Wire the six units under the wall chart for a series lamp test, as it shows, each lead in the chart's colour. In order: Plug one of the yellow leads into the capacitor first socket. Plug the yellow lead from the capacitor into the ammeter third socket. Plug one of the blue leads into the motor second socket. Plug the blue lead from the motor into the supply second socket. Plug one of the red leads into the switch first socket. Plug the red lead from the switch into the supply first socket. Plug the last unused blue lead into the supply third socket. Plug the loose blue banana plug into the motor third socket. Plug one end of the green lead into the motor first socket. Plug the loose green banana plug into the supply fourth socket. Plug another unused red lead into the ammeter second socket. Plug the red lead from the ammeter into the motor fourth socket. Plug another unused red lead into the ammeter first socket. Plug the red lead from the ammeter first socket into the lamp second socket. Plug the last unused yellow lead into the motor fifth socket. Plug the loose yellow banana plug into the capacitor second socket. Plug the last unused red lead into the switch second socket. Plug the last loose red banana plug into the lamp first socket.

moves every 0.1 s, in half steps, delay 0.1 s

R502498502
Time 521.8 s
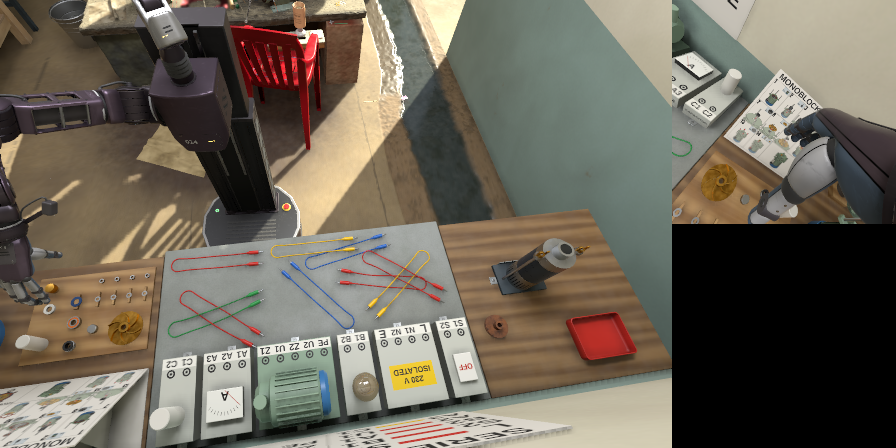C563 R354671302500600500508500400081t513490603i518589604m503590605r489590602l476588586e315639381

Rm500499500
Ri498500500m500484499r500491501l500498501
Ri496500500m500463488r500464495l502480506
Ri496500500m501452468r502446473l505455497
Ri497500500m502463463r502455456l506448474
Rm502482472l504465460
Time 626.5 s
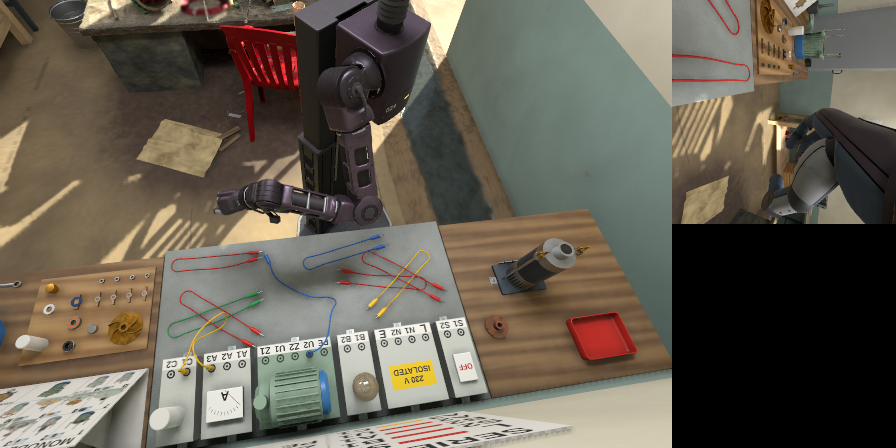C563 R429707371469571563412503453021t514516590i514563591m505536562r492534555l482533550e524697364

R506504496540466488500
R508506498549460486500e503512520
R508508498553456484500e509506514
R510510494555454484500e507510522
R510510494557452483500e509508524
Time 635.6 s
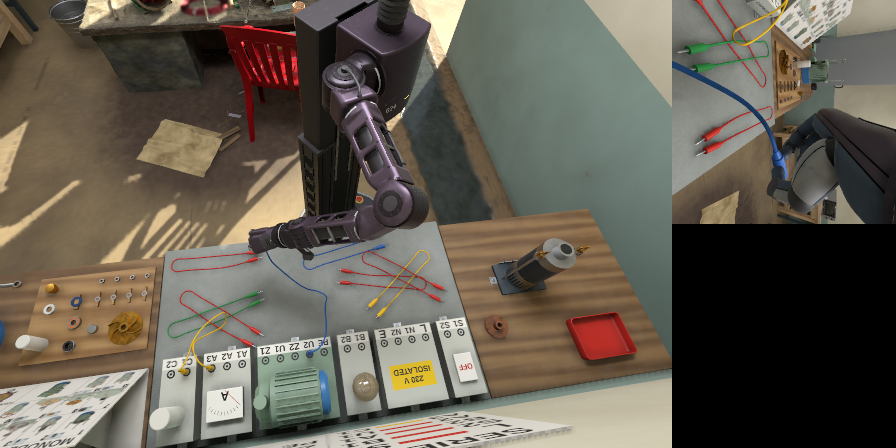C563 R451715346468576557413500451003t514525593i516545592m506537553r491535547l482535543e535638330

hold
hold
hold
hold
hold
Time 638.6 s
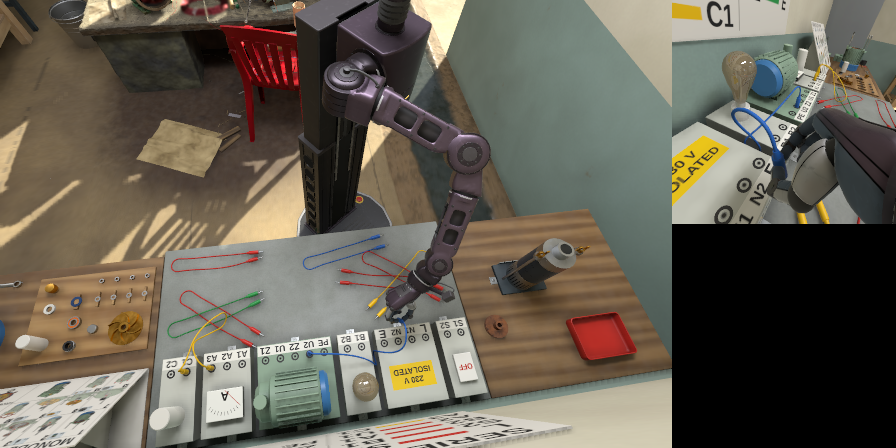C563 R552725288507582443402495481003t514525593i516545592m506537553r491535547l482535543e575647368

R554530464459506486500e480576503
R533522477469506489500e480556499
R516512489480504493500e486534497
R506504498
R500500502
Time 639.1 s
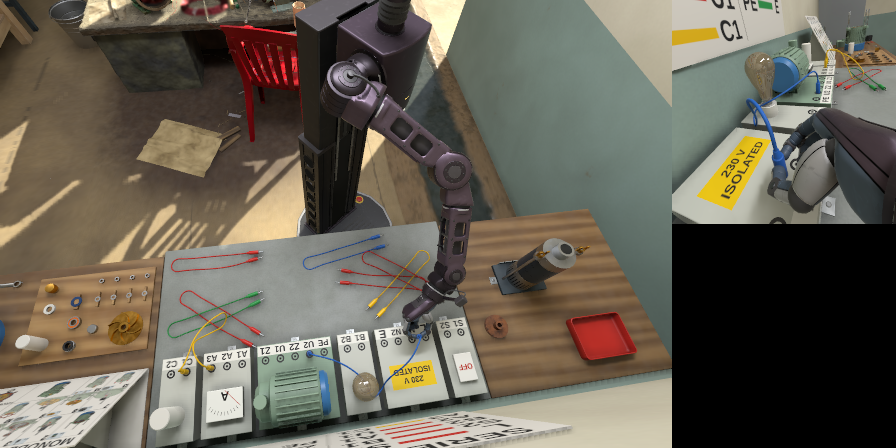C563 R560729281510566425401500486003t514526592i516545592m506537553r491536547l482535543e571659368

hold
hold
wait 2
R498498504
hold
R498496504
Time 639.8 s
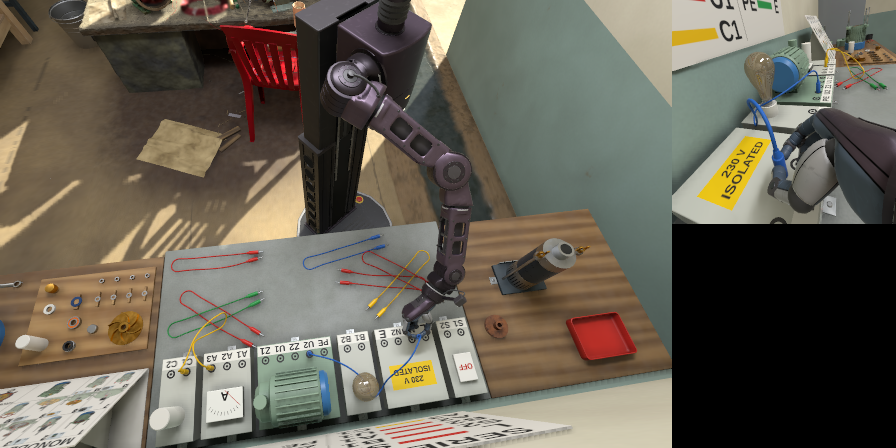C563 R560729281510566425401500486003t514526592i516545592m506537553r491536547l482535543e571659368

hold
hold
hold
R500510504500500498500
R500518504
R498524504500502498500
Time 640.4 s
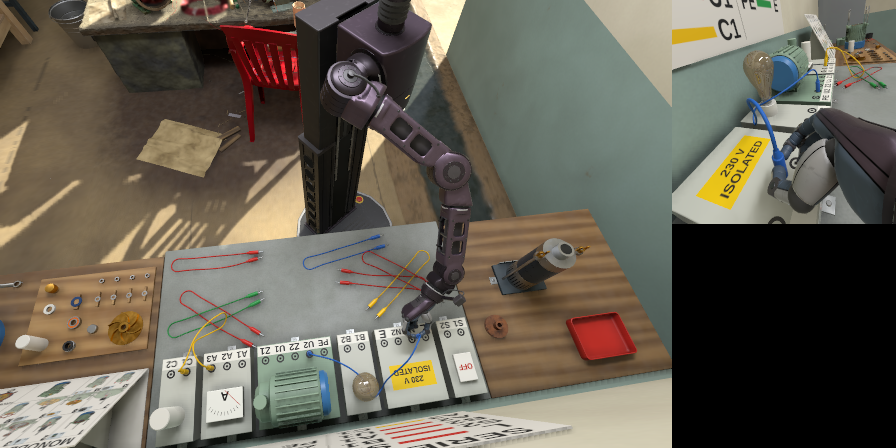C563 R560731281511566425401500486003t514526592i516545592m506537553r491536547l482535543e571660368

R498522504500502498500e487510487
R498516504500502498500
R500508502
R498506502
R500504502e496500492
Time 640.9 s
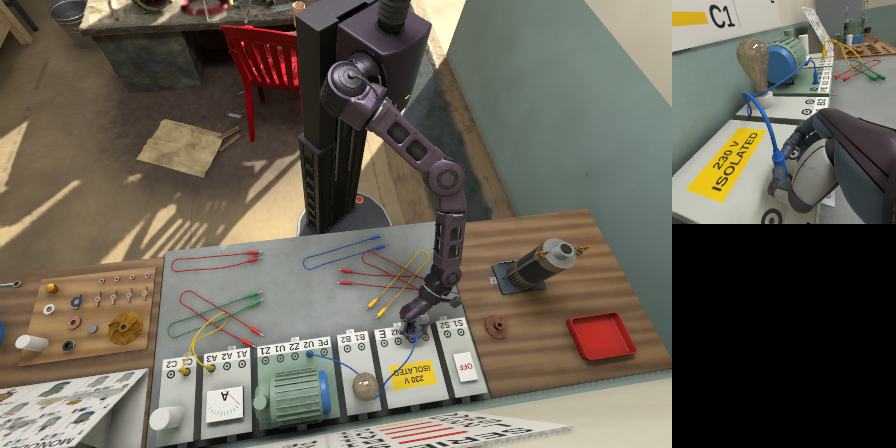C563 R560735282511565425401501487003t514526592i516545592m506537553r491536547l482535543e568662366

hold
R500504502
hold
hold
hold
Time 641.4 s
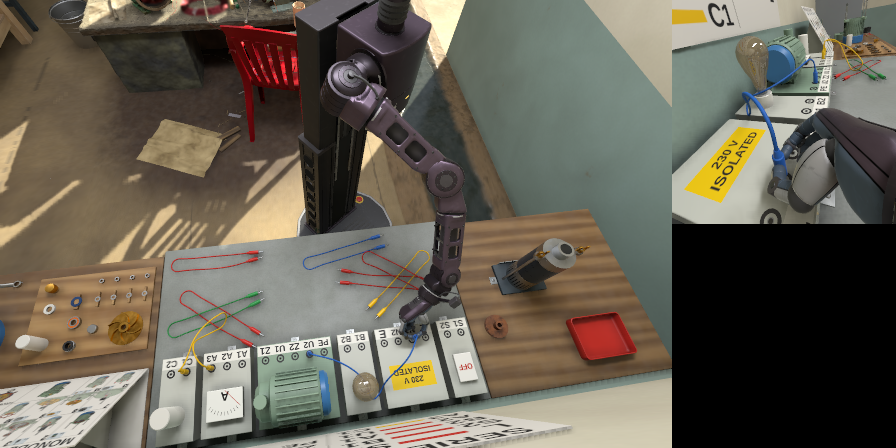C563 R559736282511566425401501487003t514527592i516546593m506537553r491536547l482535543e568662365

hold
R500502504
R500506504
R500512504t501521481e492506492
R502516504e487508489
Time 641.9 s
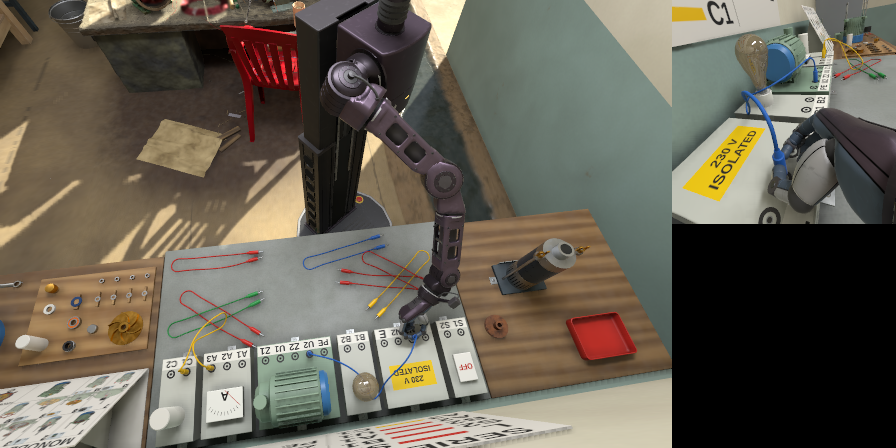C563 R559737282511565425401501487003t514527592i516546593m506537553r491536547l482535543e567663364

R504522504e483514489
R506524506e482518491
R506526506e482520491
R508522506e484518493
R506522506t503521484i506474476
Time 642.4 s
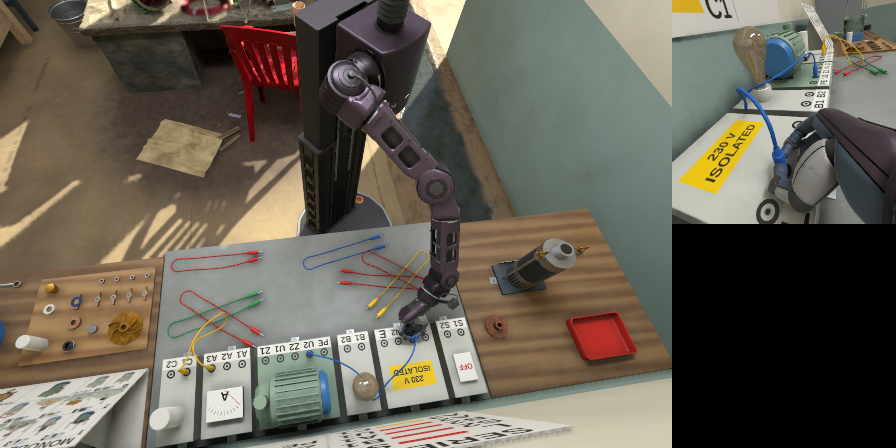C563 R560740282510565425401501487002t516529590i516548593m506537553r491536547l482535543e564666362

hold
hold
hold
hold
R502506504t500512494i503484490
R500500504500500500500t500501500i500499500
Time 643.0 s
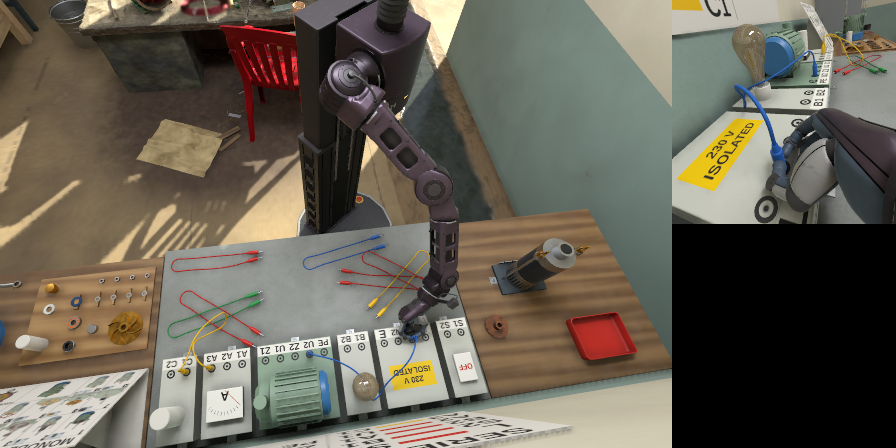C563 R560740282510565425401501487002t517528590i516548593m506537553r491536547l482535543e564666362

R500498504t500498500i500502500
Rt500496500i500505500e502494496
R500498506t499490500i499512499m500499502r500500501l500500501
R498496510t497488500i498516498m500500505r500500503l501498503
R499496516t497491501i498511499m500499506r500499504l501498505e508488506
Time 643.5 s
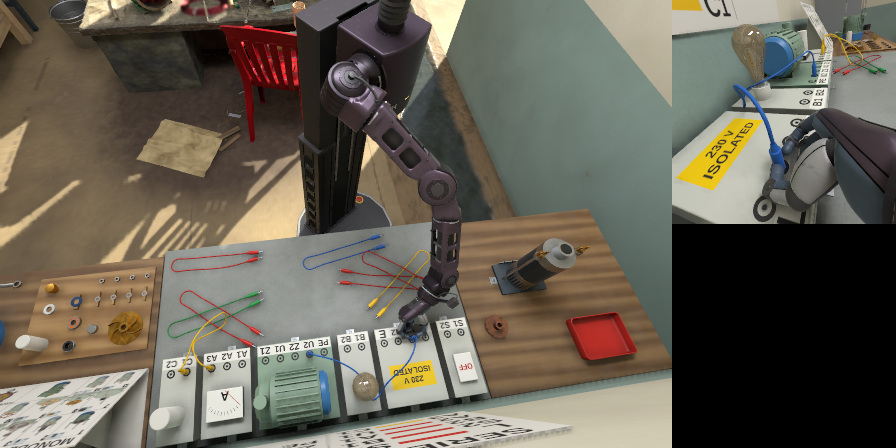C563 R560740283510565425401501487015t516520590i515558592m506537555r491536548l482535544e565664362

R497494522t498496501i499505500m500499506r500497504l500499503e512482507
R497486524t499500500m500500505r500498505l500499504e518474509
R497476522i500499500l500499503e522466509
R499468516e520458503
R498464510r500500502e518458501
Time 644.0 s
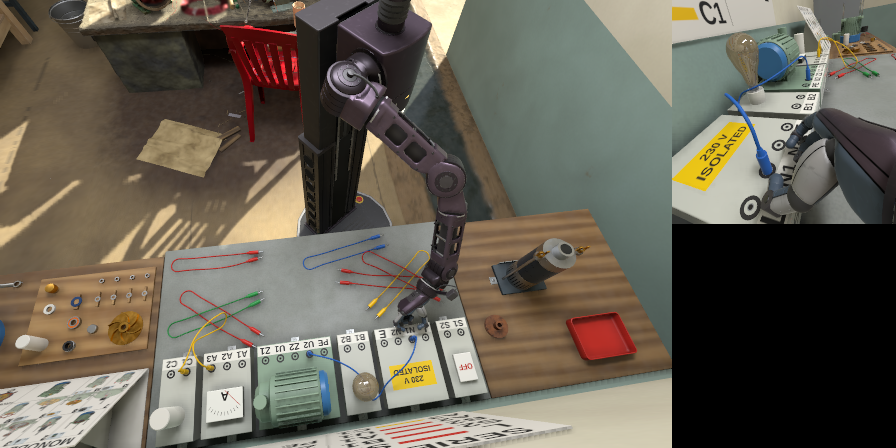C563 R559736288510565425401501487021t514516590i514563592m506537562r491534554l482533549e570657364

R498466506e514464499
R500474504e508472500
R500486502e502486498
R500494502e500496498
hold
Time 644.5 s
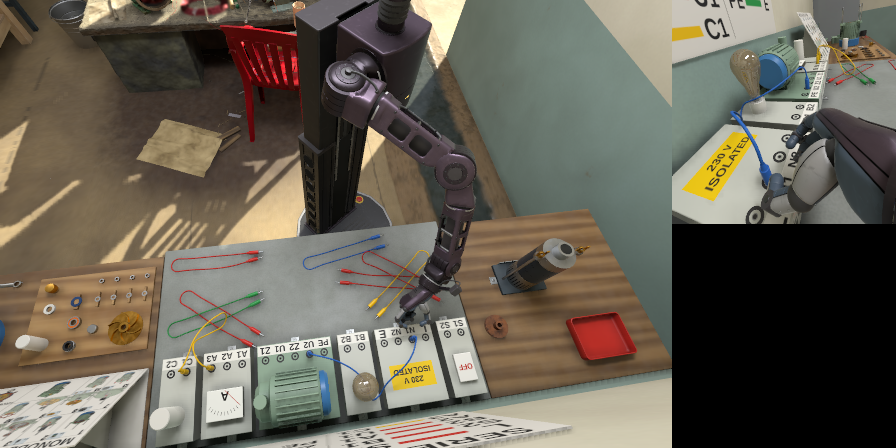C563 R559731288510565425401501487021t514517590i514563592m506537562r492534556l482533550e572651364

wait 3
R494500502
R486502503498500504500
R478504501496500506500
R470508499494500508500
R460508498495500512500
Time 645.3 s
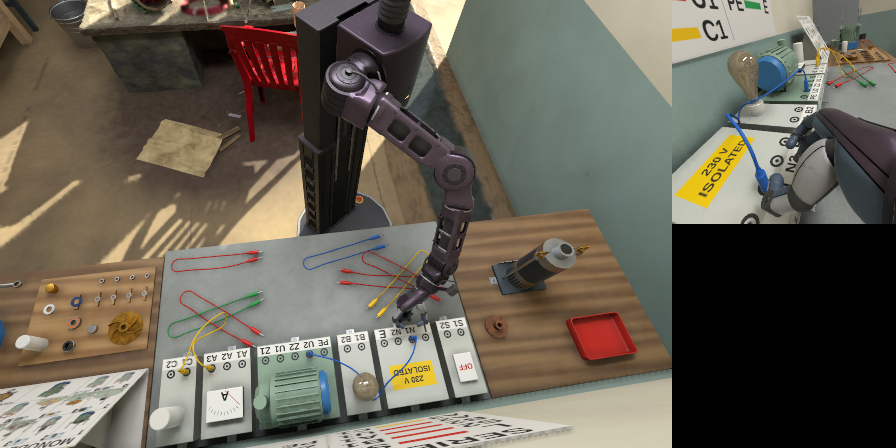C563 R556732288508564424401498487021t514517590i514563592m506537562r492534556l482533550e571654364

R452510498495500516500
R444510498493500518500
R438510499491500518500
R432508499489498523500
R430506497487496525500
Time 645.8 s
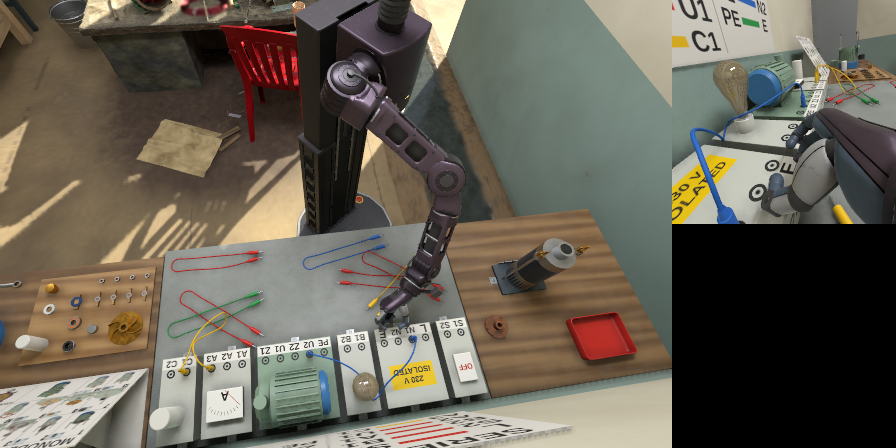C563 R542735286499560420402482488021t514517590i514563592m506537562r492534556l482533550e568663365

R428504499487494527500
R426502499487492529500e473562519
R428498501485488533500e467566525
R434496503485486533500e463566528
R438494505485482533500e457566530
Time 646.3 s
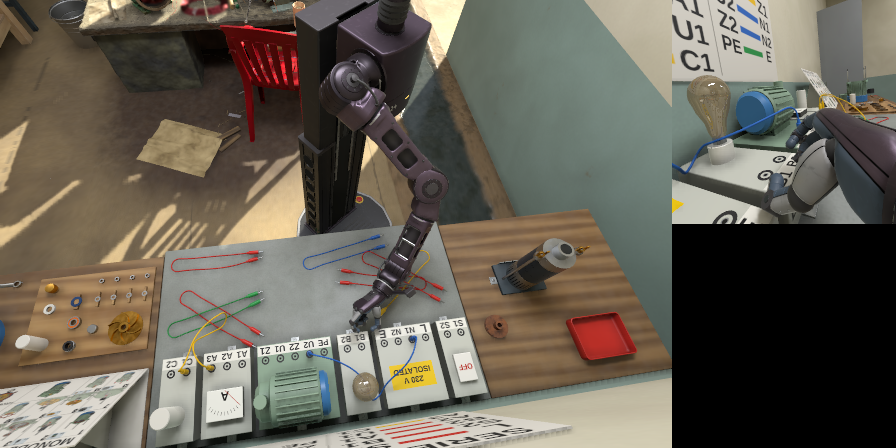C563 R523735285492549413412456484021t514517590i514563592m506537562r492534556l482533550e560679370

R446490504486478535500e453566534
R460480498488470543500e450564536
R481464485490464552500e449556534
R509440470491462562500e455544526
R536418456489462575500e463530516
